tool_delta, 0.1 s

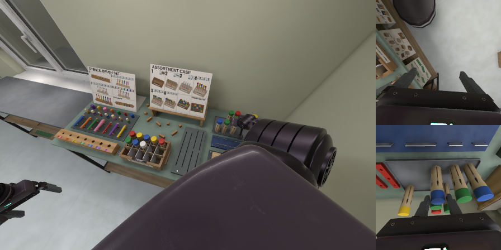R 331 708 519, 10 82 56, -98 -1 18, 42. L -557 565 49, 0 100 0, -76 0 -65, 110. Base. Head -41 54. Camera 1632, 0 81 58, 100 0 0

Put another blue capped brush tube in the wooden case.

R501499499500500500489 L500500500500500500500 B500500500
